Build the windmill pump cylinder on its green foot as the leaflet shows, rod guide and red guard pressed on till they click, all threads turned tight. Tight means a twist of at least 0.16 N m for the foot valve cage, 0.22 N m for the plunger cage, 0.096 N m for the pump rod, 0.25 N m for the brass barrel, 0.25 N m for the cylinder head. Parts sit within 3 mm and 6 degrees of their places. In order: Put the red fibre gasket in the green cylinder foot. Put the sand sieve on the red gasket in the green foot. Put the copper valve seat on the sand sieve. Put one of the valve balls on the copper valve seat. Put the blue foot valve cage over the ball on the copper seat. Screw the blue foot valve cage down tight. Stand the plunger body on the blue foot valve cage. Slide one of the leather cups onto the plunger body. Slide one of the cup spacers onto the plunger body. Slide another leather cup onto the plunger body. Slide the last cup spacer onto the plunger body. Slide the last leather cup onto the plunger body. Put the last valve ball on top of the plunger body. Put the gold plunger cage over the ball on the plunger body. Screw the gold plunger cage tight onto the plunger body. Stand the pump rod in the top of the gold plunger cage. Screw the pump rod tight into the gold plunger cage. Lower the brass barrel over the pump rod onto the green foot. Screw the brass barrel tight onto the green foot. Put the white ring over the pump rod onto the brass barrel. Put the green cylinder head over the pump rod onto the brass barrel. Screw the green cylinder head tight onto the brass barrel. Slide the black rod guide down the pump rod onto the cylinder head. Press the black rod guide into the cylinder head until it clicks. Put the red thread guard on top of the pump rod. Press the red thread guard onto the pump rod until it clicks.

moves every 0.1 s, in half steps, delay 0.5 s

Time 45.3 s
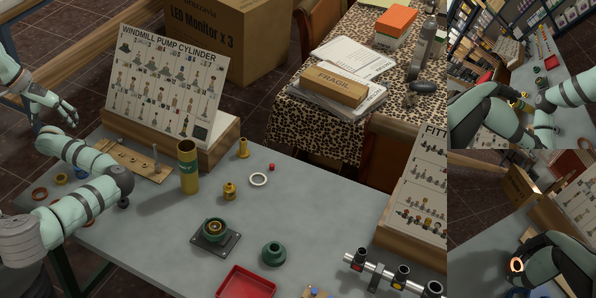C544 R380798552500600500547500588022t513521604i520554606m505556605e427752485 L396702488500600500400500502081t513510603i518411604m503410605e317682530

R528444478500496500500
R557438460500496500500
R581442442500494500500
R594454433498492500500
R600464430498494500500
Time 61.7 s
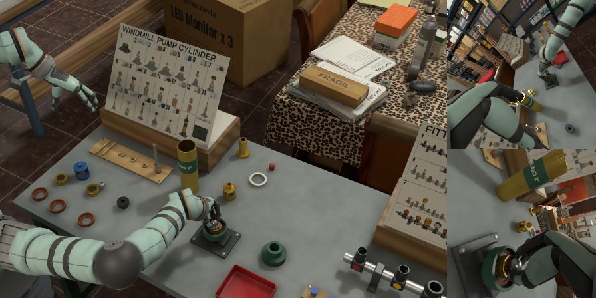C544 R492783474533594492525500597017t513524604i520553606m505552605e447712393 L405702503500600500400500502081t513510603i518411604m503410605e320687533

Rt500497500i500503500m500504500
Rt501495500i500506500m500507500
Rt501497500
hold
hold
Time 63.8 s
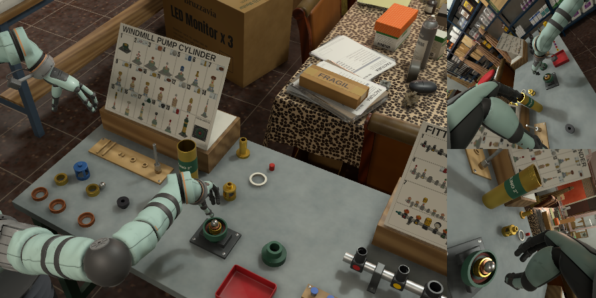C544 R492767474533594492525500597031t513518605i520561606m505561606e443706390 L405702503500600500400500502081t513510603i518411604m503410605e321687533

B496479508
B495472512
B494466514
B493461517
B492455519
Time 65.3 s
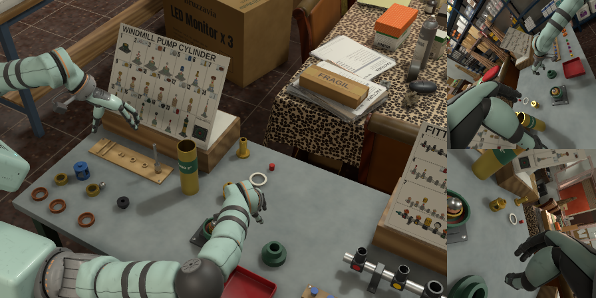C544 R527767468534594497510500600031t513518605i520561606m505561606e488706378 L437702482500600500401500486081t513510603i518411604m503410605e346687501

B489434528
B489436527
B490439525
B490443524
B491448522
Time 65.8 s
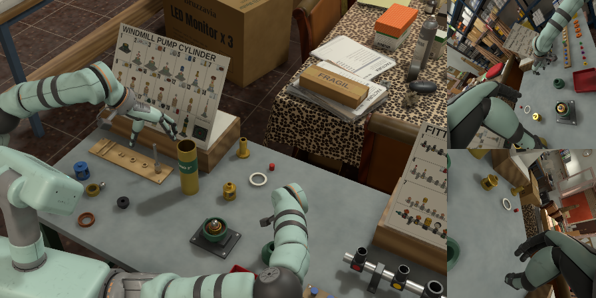C544 R552767467534594501498500600031t513518605i520561606m505561606e524706373 L461702471500600500403500475081t513510603i518411604m503410605e369687479

B492453520
B493458518
B494464515
B495470512
B495476510
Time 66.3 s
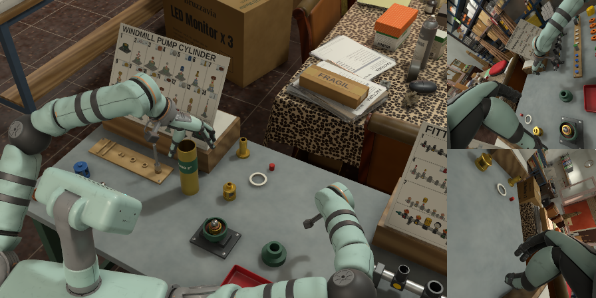C544 R575767468534594504488500599031t513518605i520561606m505561606e556706372 L484702463500600500406500466081t513510603i518411604m503410605e391687462

B497484507
B499491504
hold
hold
hold
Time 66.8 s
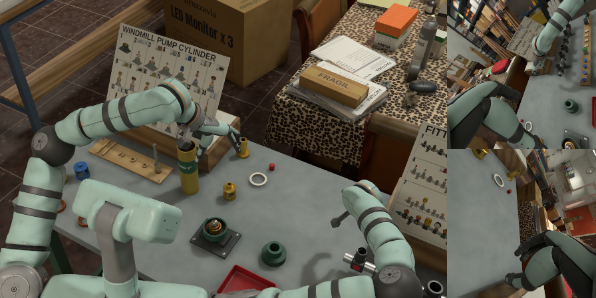C544 R588767470534594506482500598031t513518605i520561606m505561606e577706373 L498702460500600500408500460081t513510603i518411604m503410605e406688452

hold
hold
hold
hold
hold
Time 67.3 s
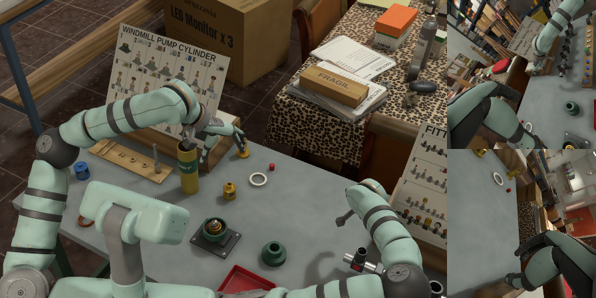C544 R590766471534594507481500598031t513518605i520561606m505561606e582706374 L499702460500600500409500459081t513510603i518411604m503410605e410688450

hold
hold
Li501500500m501500500
Li502500500
Lm502500500
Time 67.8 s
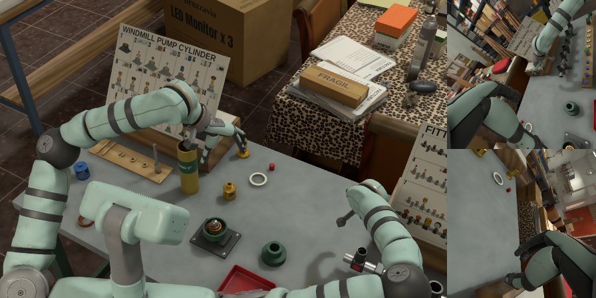C544 R590767470534594507481500598031t513518605i520561606m505561606e581706374 L500702459500600500409500459081t513510603i518411604m503410605e410687450

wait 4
R471492508500480506500 L475510514500494500500t500496501i500507501m500504500
R440488521497460512500 L451524534500488500500t500491501i500513501m500510500
R417488534493446515500 L428536552500484500500t500489501i500514501m500512500
R402490540489434517500 L413546565500480500500t500487500i500511500m500512500
R396494544486428519500 L408550569500478500500t500489500i500511500m500512500
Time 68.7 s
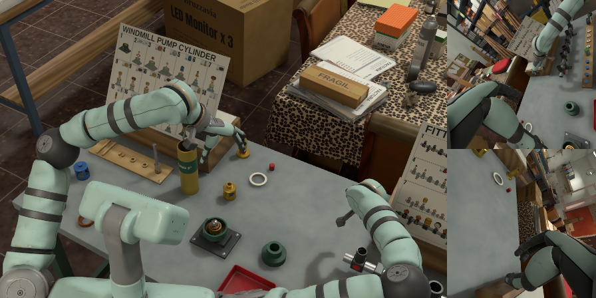C544 R590767470534594507481500598031t513518605i520561606m505561606e581706374 L500702459500600500409500459081t513510603i520411604m506411605e410687450

R394500544484428519500 L408550567500478502500t500489500i500511500m500512500
R399514540483430515500 L410550567500478502500t500487500i500511500m500512500
R411528535483434511500 L410548567500480500500t500488500i500505500m500512500
R438534523487448507500 L409550565500480500500t500491500i500506500m500505500
R465534511490464505500 L407552565500478502500t500497500m500504500
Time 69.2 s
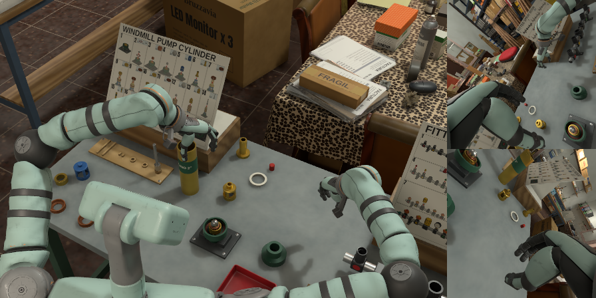C544 R573765477519597512445501583031t513518605i520561606m505561606e585715382 L485710470501600500414501448062t513499605i520426606m505423605e395693455

R486520501494482502500 L411550565500478502500t500501500i500502500m500501500
L411552565500478502500t500494499i500504499m500505499
R500498496 L411554565500478500500t500498500i501500500m500501500
R500498498 L411554565500478500500t500496499i500502499m500502499
L411556565500478500500t500501500i500499500m500499500
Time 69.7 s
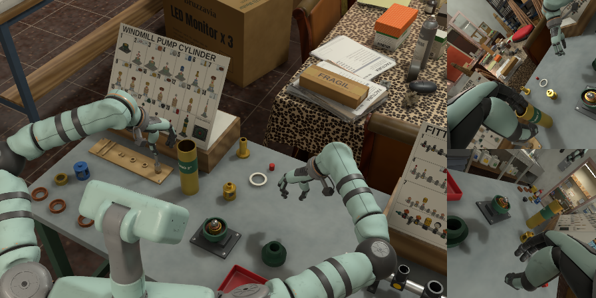C544 R548772488500600502405500531031t513518605i520561606m505561606e582736410 L458727492501600500428501430029t513481605i520440606m505440605e374703457

L412556567502478500500
L413558565502478502500
L415560563500478502500
L417562562500478500500
L419564560502478500500
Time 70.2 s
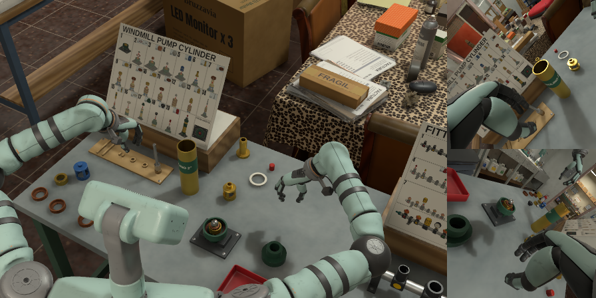C544 R547774488500600500404500527031t513518605i520561606m505561606e580738413 L433743511501600499445500417023t513478604i520443605m505443605e359714454

L427566554502478500500
L440564543502482500500
L464550525502488502500
L487534509502494502500
L498514502
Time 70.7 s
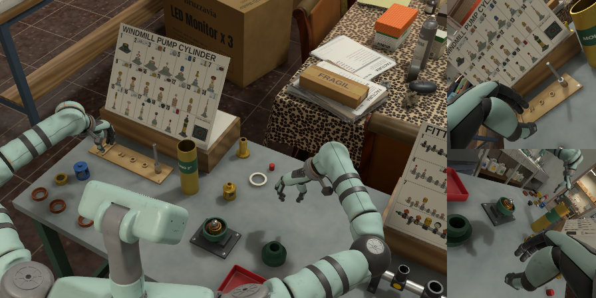C544 R547774488500600500404500527031t513518605i520561606m505561606e580738413 L409761530501600499463499407025t513479604i520442605m505442605e353724452

L500502498502498500500
hold
hold
hold
hold
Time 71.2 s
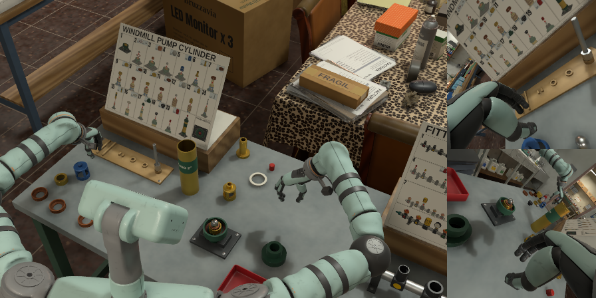C544 R547774489500600500404500527031t513518605i520561606m505561606e580738413 L398775539500600499475499403025t513479604i520442605m505442605e352732453

hold
R500496498 L500494498
hold
R500498498
L500498498
hold
L498494496
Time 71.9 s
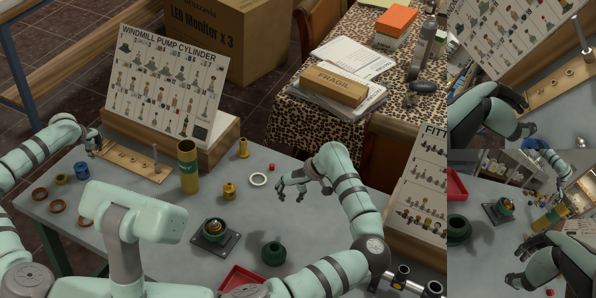C544 R547774488500600500404500527031t513518605i520561606m505561606e580738413 L398775539500600500475500403025t513479604i520442605m505442605e352732453

L498486496
L492482497500496500500
L482482497500494500500
L466486497500490500500e493488493
L446490496500482500500
L440496495500480500500
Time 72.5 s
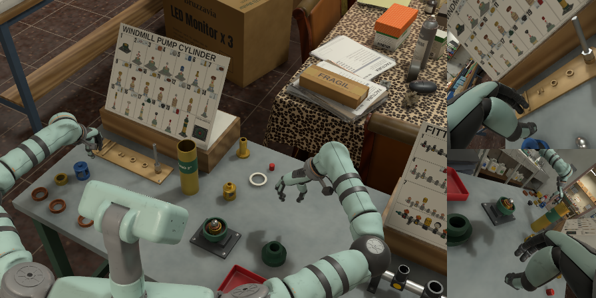C544 R547774489500600500404500527031t513518605i520561606m505561606e580738413 L399775539500600500475500403025t513479604i520442605m505442605e352732453

L452506496500484500500
L470512498500490500500
L486514497
L496510498500498500500
L498504498
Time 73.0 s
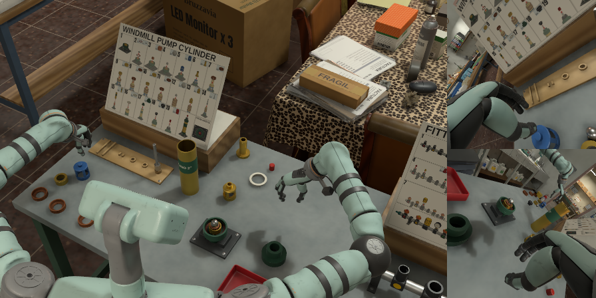C544 R547774489500600500404500527031t513518605i520561606m505561606e580738413 L389772539500600500486500401025t513479604i520442605m505442605e349729451

hold
hold
hold
L500520498
L500542498
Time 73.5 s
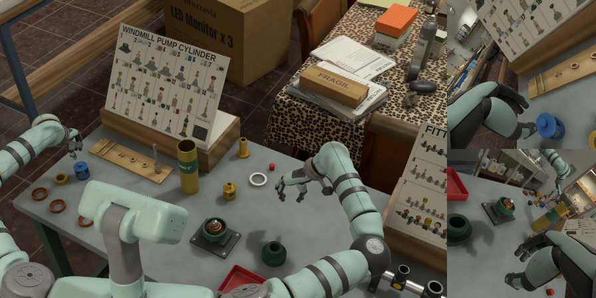C544 R547774489500600500404500527031t513518605i520561606m505561606e580738413 L384775539500600500493500400025t513479604i520442605m505442605e347730449

L500544498
L500536498
L500526498
L500516496
L498506496
hold
